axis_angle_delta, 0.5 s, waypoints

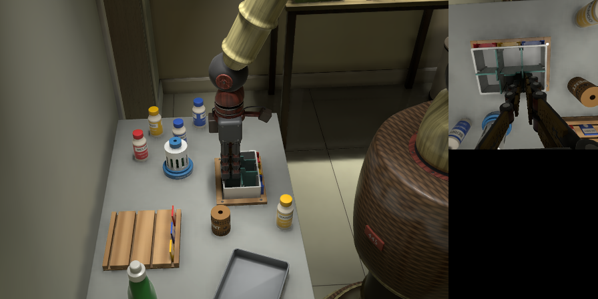R 407 -300 65, 0 1 -100, 41 91 1, 8. Base. Camera 797 497 914, -32 -68 -66, -90 44 -2

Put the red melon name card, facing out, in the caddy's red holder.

position: 0.0 0.0 1.2; rotation: 0.39 0.77 -0.50 0.1; gripper: 1.4
base: 0.0 0.0 0.0
